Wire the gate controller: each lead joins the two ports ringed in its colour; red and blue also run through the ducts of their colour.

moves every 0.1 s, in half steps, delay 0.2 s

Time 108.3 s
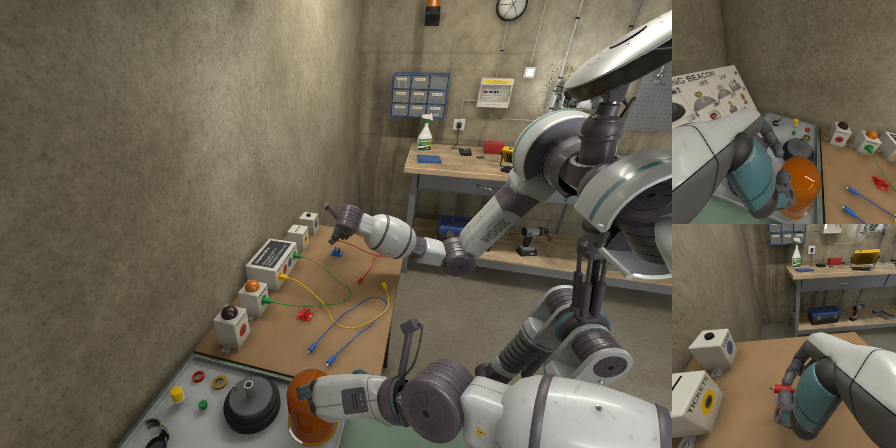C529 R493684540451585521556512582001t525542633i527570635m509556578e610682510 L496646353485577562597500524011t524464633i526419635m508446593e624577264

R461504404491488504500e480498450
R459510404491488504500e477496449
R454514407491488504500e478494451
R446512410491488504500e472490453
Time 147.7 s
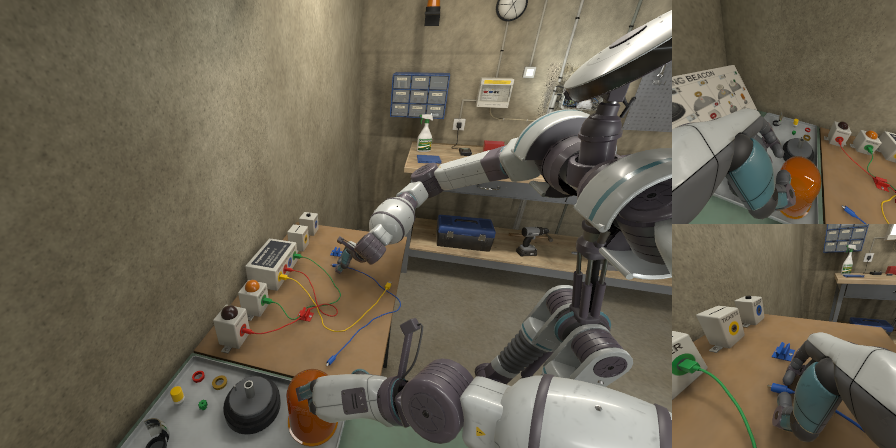C529 R499700522448585511521500598011t525535633i526579635m509555582e592629572 L496646353485577562597500524011t524464633i526419635m508446593e624577264

Rm500500504
Rm500500502
Rm500500502
R500490500
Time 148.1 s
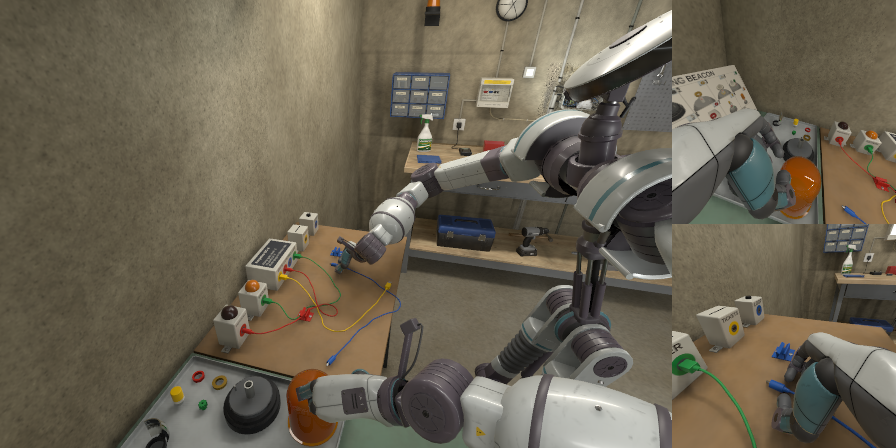C529 R499700522448585511521500598011t524536633i526581635m509554591e592629572 L496646353485577562597500524011t524464633i526419635m508446593e624577264

R500470500
R500452504501492502500
R501444508501478502500
R507442515499466503500e536446556
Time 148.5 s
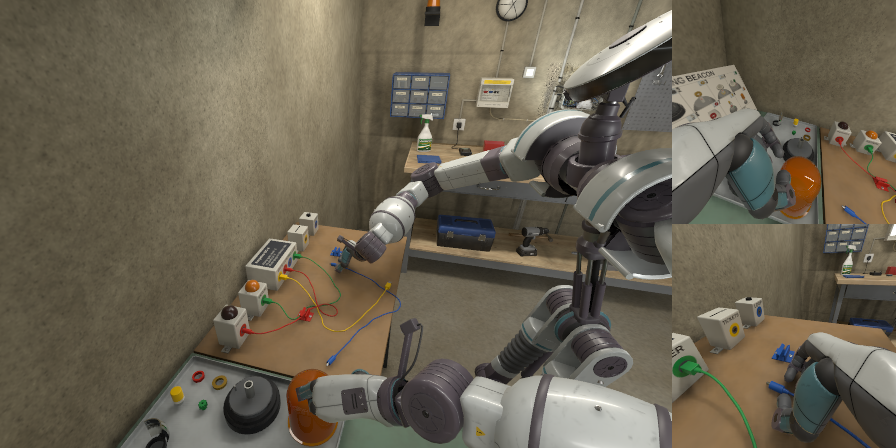C529 R499696522448585511520500598011t524536633i526581635m509554593e593627574 L496646353485577562597500524011t524464633i526419635m508446593e624577264

R512438521500462504500e551436565
R516436530498460505500e566432569
R520434535498460505500e580432569
R523436540498460505500e591430571
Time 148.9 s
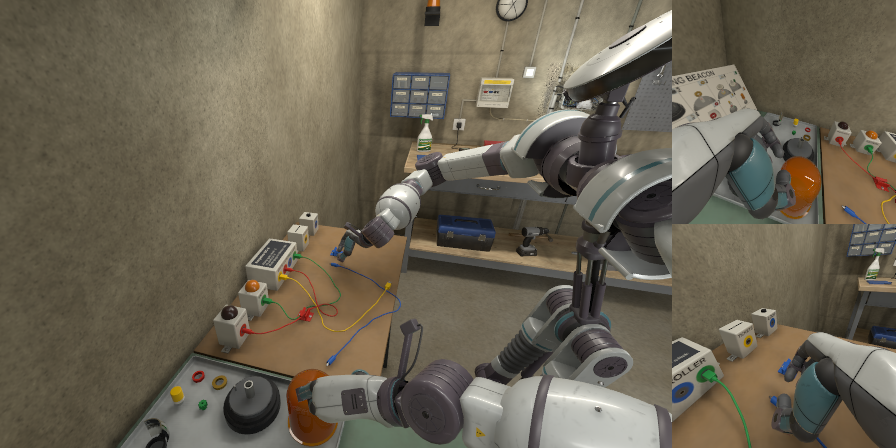C529 R501684524445584499498500600011t524536633i526581635m509554593e602616586 L496646353485577562597500524011t524464633i526419635m508446593e624577264

R523434542498458505500e600426565
R526434548498458505500e609422561
R529436549497458503500
R529440550497460503500
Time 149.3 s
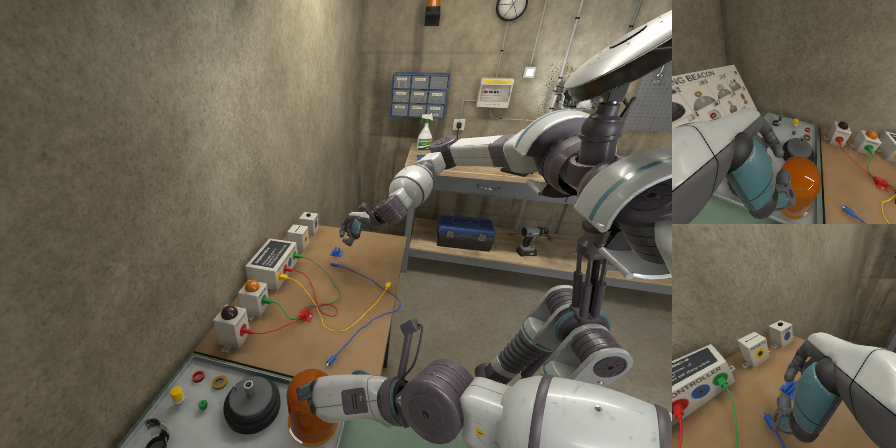C529 R505671532445582482470500595011t524536633i526581635m509554593e621601599 L496646353485577562597500524011t524464633i526419635m508446593e624577264

R527440549497460503500
R528446547495458504500
R525450546495458504500
R522456543495458504500
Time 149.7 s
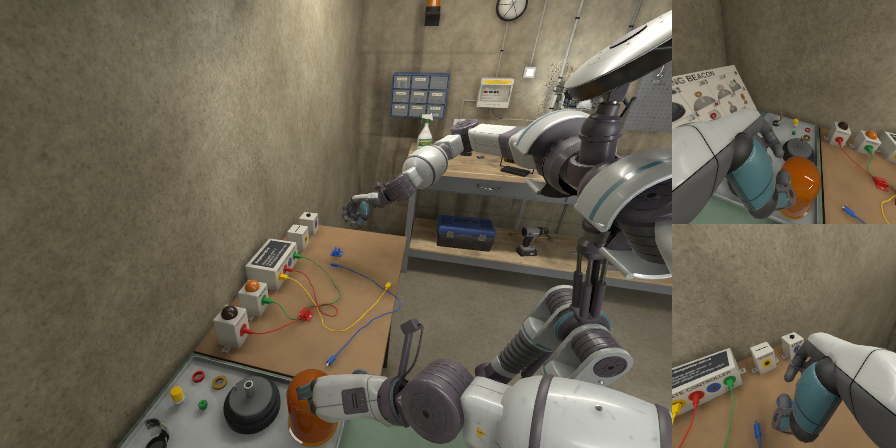C529 R511659540451581467444500583011t524536633i526581635m509554593e644587606 L496646353485577562597500524011t524464633i526419635m508446593e624577264

R519462537495458502500
R516472530495460502500
R509478525495462502500
R503486516495466502500
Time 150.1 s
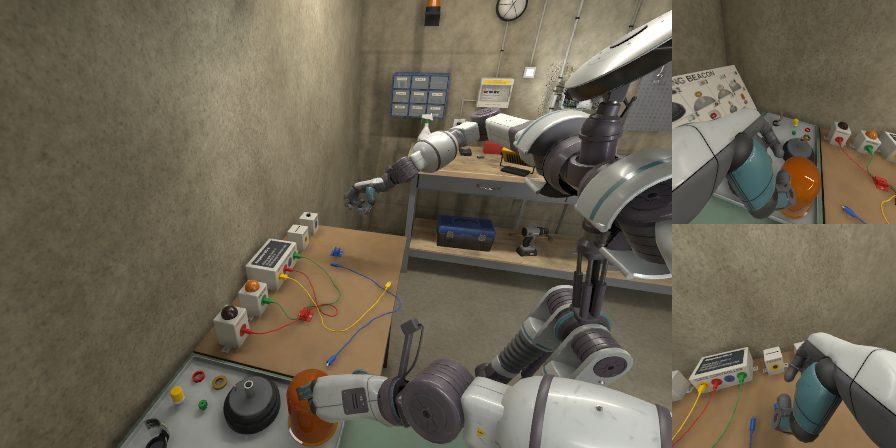C529 R516650547461579452423500563011t524536633i526581635m509554593e659579607 L496646353485577562597500524011t524464633i526419635m508446593e624577264

R500490511496474502500
R500496504496484502500
R499498503498494501500
hold
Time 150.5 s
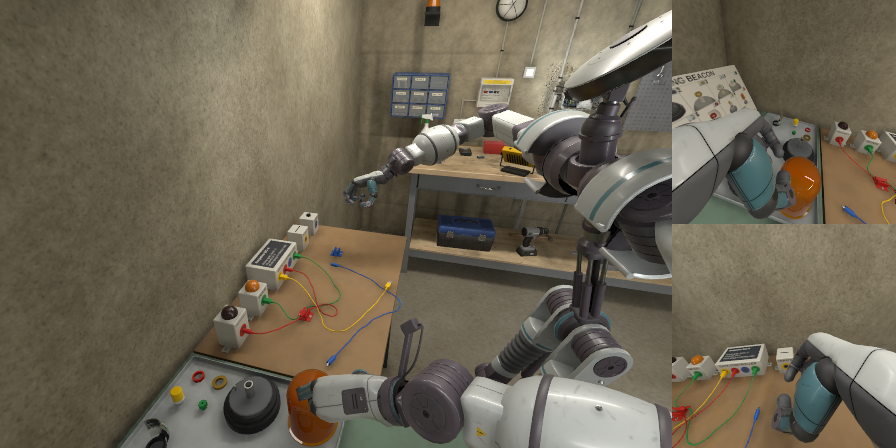C529 R518647550471577443411500546011t524536633i526581635m509554593e662577607 L496646353485577562597500524011t524464633i526419635m508446593e624577264

hold
hold
B500499499
B500495498
B501489495
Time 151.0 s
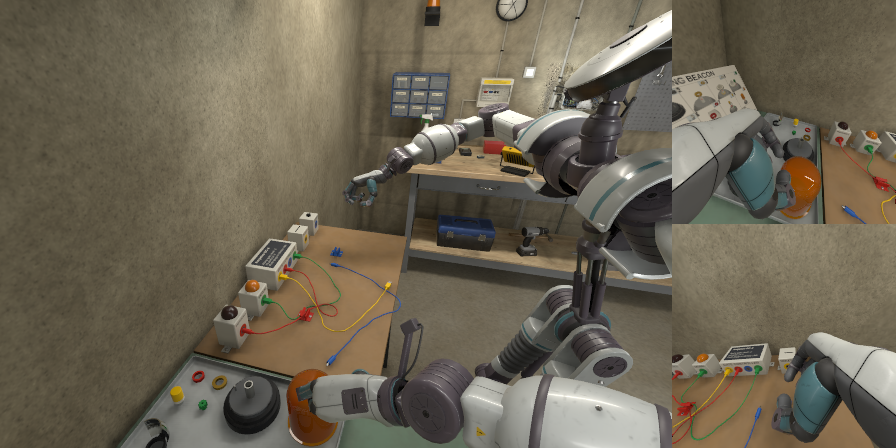C529 R518647550472576442410500544011t524536633i526581635m509554593e662577607 L496646353485577562597500524011t524464633i526419635m508446593e624577265

B501483493
B501477490
B501472488
B502468485
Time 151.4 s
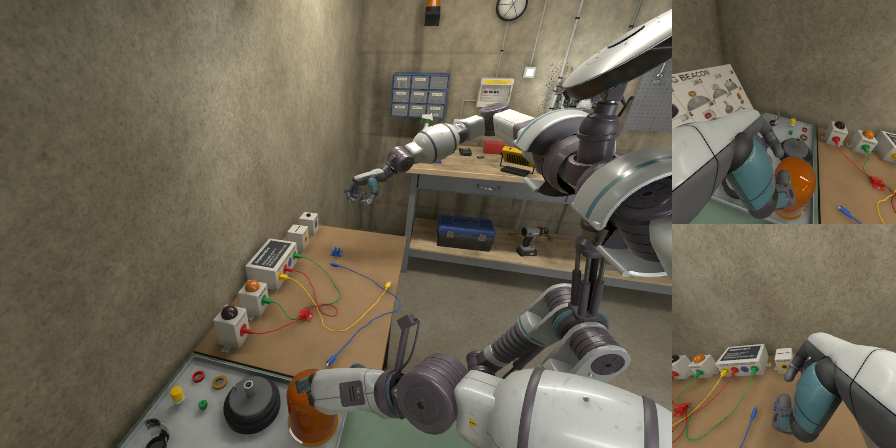C529 R520647556471577443411500546011t524536633i526581635m509554593e666577613 L495646359486577563598500522011t524464633i526419635m508446593e621577271

B502466484
B502463483
B501462483
B501461483
